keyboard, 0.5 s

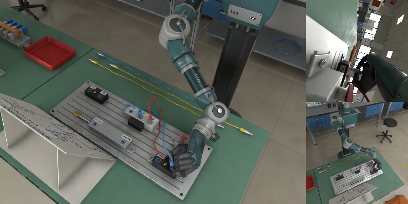R 70 711 364, -90 38 -22, 20 -9 -98, 3, tips 18 34 106, 18 57 109, 7 45 62, -10 43 56, -22 42 50. Base. Camera 782, 2 75 66, 100 -3 0

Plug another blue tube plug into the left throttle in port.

> d1 f1 x2 thumb 1 7 -3 index 2 -7 -4 middle 0 0 1
